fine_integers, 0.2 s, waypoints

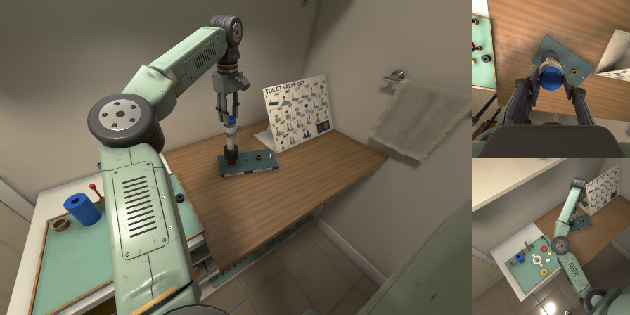R 738 -329 1045, 2 -3 -100, 21 -98 3, 42. Base. Camera 228 -44 1342, 65 -40 -64, -52 -85 0
73794,-32867,104467,30926,3307,306,4155,0,0,0

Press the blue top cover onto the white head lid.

73742,-32952,103867,30920,3297,251,3166,-1,-3,-1
